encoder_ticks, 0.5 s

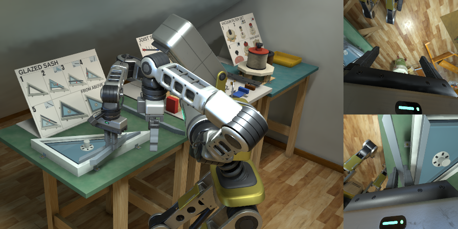R joints 98 30 -91 115 -82 90 27, 361 -70 91, 0 0 -100, 85 -53 0, 15. L joints 10 128 36 121 -32 102 -133, 229 253 319, 0 0 -100, 0 100 0, 110. Torso joints 266. Base. Camera 290 1282 906, -10 -89 -45, -100 8 6
3163,2394,1017,3357,1110,3071,2353,15,2165,3505,2459,3423,1682,3207,535,110,266,0,0,2048

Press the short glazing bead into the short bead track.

3132,2357,1032,3062,1079,3107,1585,0,2165,3505,2459,3423,1682,3207,535,110,266,0,0,2048
